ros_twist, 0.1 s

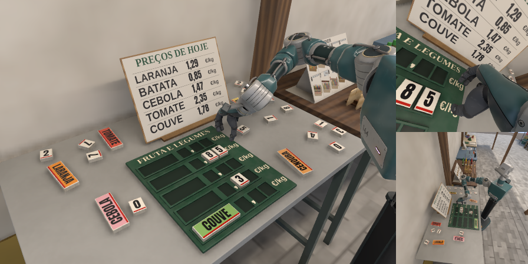R 432 -272 938, 1 0 -100, 63 -78 1, 53, tips 15 12 125, 23 81 126, 6 81 126, -10 40 65, -21 39 59. Base. Camera 450 584 1536, 8 -81 -58, -99 -12 3

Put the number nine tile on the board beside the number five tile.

twist: {linear: {x: -0.099, y: -0.262, z: -0.005}, angular: {x: 0.01, y: 0.00, z: -0.44}}
gripper: {position: 0.054}
thumb: {thumb_x: 0.000, thumb_y: 0.000, thumb_z: 0.000}
index: {index_x: 0.000, index_y: 0.000, index_z: 0.000}
middle: {middle_x: 0.000, middle_y: 0.000, middle_z: 0.000}
ring: {ring_x: 0.000, ring_y: 0.000, ring_z: 0.000}
little: {little_x: 0.000, little_y: 0.000, little_z: 0.000}
cmd_vel: {linear: {x: 0.000, y: 0.000}, angular: {z: 0.00}}
